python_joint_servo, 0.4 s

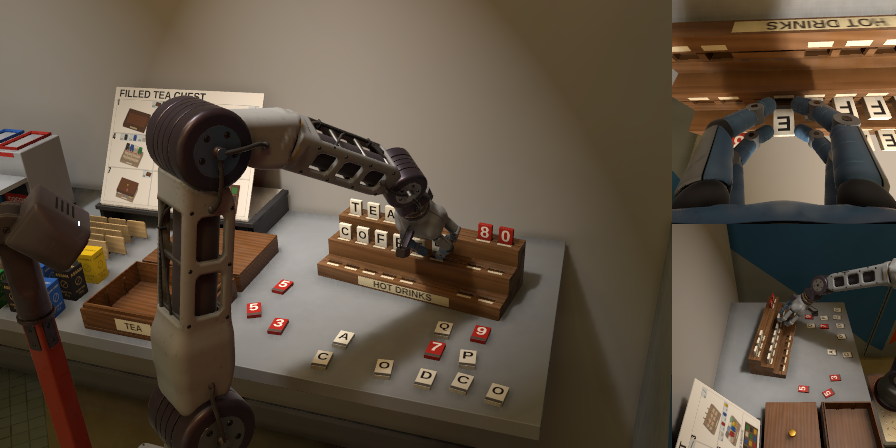R joints 31 3 116 28 28 -132, 814 -242 886, 60 -11 -79, 18 98 0, 16, tips 18 -16 146, 18 16 146, -18 20 147, -18 -21 146. Torso joints 135. Base. Camera -333 -499 1510, 83 34 -44, 35 -94 -6
arm.servo_j([0.548, 0.057, 2.030, 0.488, 0.481, -2.306])
arm.gripper.move(0.016)
arm.move_thumb(0.018, -0.016, 0.146)
arm.move_index(0.018, 0.016, 0.146)
arm.move_middle(-0.018, 0.020, 0.147)
arm.move_ring(-0.018, -0.021, 0.146)
torso.move(0.135)
base.move(0.000, 0.000, 0.000)

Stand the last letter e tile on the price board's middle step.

arm.servo_j([0.554, 0.068, 2.037, 0.531, 0.479, -2.352])
arm.move_index(0.018, 0.015, 0.146)
arm.move_middle(-0.018, 0.016, 0.146)
arm.move_ring(-0.018, -0.017, 0.145)
